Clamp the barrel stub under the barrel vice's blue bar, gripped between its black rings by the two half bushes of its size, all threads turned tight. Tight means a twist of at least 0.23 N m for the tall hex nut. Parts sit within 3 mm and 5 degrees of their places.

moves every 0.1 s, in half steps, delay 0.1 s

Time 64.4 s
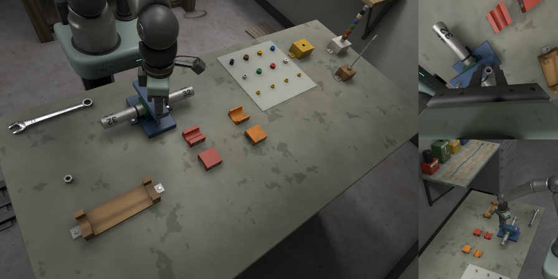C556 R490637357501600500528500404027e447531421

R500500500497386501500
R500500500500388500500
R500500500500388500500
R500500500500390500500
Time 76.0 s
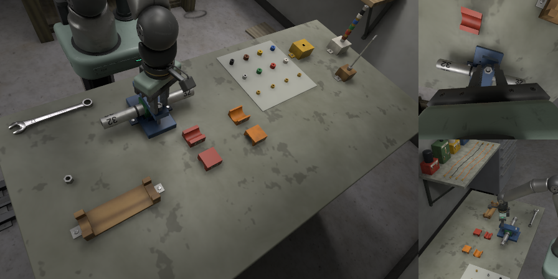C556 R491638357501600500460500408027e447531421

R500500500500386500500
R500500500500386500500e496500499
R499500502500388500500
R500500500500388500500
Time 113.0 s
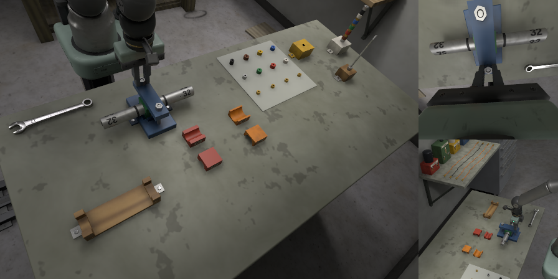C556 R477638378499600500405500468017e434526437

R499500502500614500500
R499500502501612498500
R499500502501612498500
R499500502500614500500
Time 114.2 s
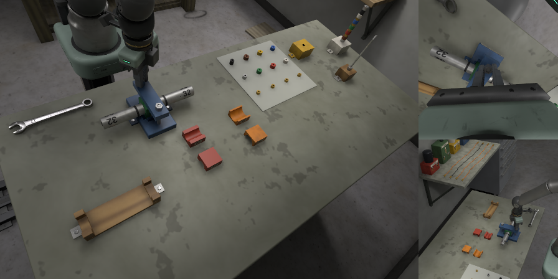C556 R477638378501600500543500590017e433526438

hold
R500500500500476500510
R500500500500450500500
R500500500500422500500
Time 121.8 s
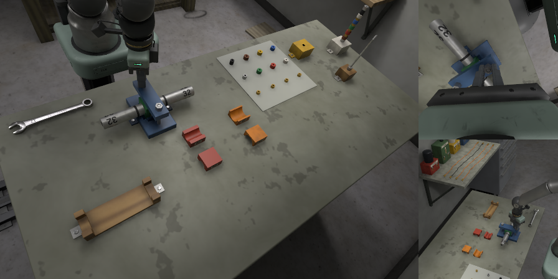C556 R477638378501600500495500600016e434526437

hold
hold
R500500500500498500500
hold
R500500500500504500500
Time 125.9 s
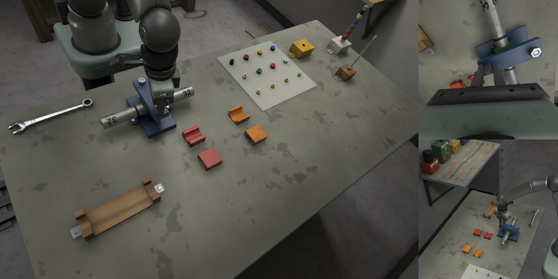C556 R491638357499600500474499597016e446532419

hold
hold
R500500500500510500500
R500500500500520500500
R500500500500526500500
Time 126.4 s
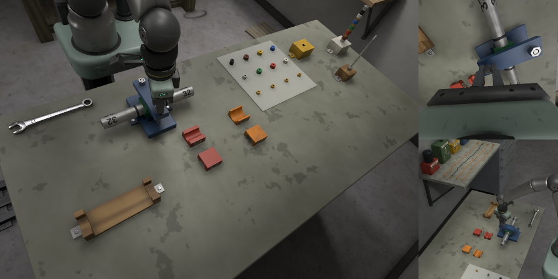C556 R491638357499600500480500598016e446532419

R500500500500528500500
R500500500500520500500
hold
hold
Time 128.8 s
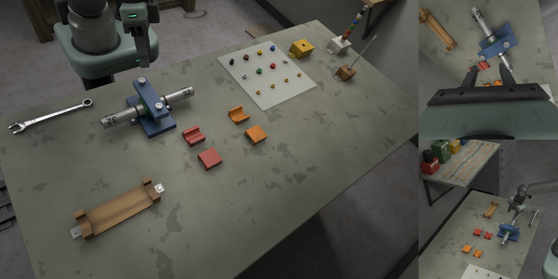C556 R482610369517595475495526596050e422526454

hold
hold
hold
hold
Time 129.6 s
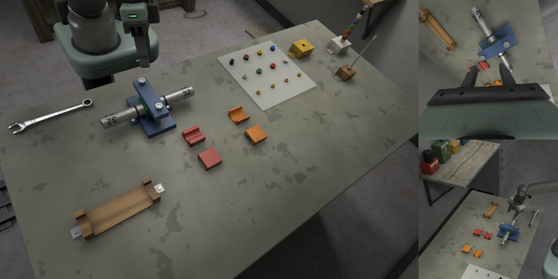C556 R482610369517595475495526596050e422526454

done
